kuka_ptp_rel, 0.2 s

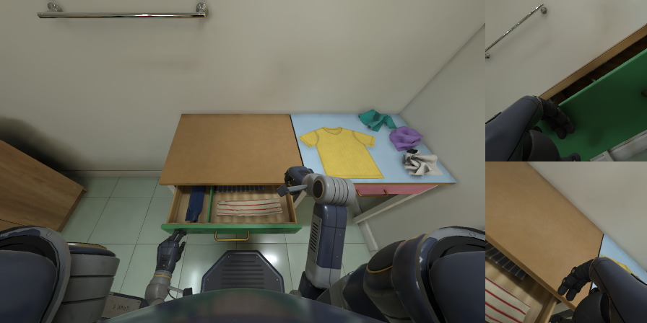R joints 57 -11 -54 131 -2 -88 -12, 375 -178 903, 0 0 -100, 100 9 0, 26, tips 15 26 124, 23 67 126, 6 67 125, -10 41 66, -21 39 60. L joints -87 -49 -13 81 -83 -88 153, 231 252 703, 61 -6 -79, -79 -5 -61, 26, tips 15 -26 124, 24 -67 125, 6 -68 125, -10 -40 66, -22 -39 59. Torso joints 596. Base. Head 0 54. Camera 103 1 1447, 58 0 -81, 0 -100 0

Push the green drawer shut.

R: GRIP(26.6)
L: PTP_REL {A1 -0.47, A2 0.24, A3 1.13, A4 -0.46, A5 -0.07, A6 0.41, A7 0.21}
L: GRIP(27.8)
